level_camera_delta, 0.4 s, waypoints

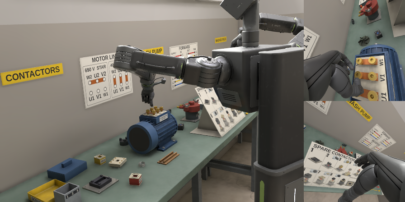R 443 167 1618, 0 100 0, -50 0 86, 81, tips 13 -10 103, 18 89 104, 3 90 105, -11 90 102, -24 88 86. L -28 395 1509, 1 98 -17, 7 -17 -98, 13, tips 15 -22 90, 14 -58 91, 5 -37 62, -8 -34 55, -18 -32 50. Base. Camera 599, -2 23 97, 100 7 0

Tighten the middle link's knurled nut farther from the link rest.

R500500500 L501499499500435500499t500501500i500500500m500501500r500500500l500500500 B500500500
